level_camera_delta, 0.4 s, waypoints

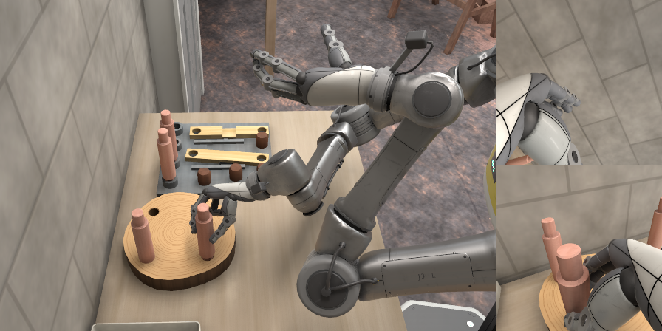R -94 890 722, -40 77 -50, -79 -2 61, 28, tips 15 28 134, 27 70 135, 8 73 135, -12 47 60. L 71 418 717, -44 -11 89, 88 -24 41, 104, tips 9 10 133, 25 -112 135, 6 -113 135, -11 -113 131. Camera 1024, 0 69 72, 100 0 0

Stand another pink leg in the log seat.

R499524500500500499485t502542482i496479492m498478490r500500500 L499500500
